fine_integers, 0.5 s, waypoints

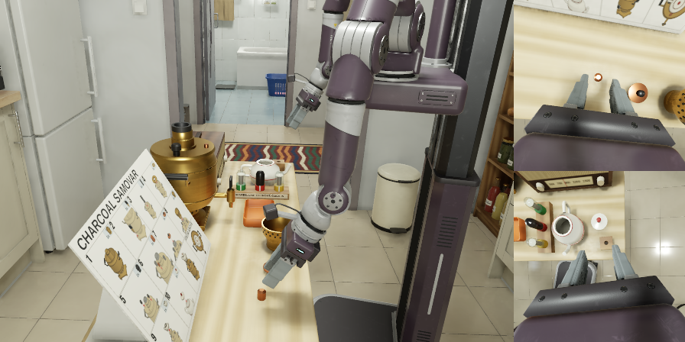R 342 -258 185, 47 17 -87, 35 -94 0, 46. L 259 476 65, 50 8 -86, 16 -99 0, 40. Base. Camera 122 1208 608, 21 -90 -38, -97 -24 2
34226,-25770,18545,-29074,-5205,-7749,4581,25881,47648,6524,-29856,-2386,-8170,4043,0,0,0

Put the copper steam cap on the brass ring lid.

34246,-25771,18538,-29068,-5200,-7747,4581,27959,48145,3444,-29857,-2384,-8170,4043,7,5,0
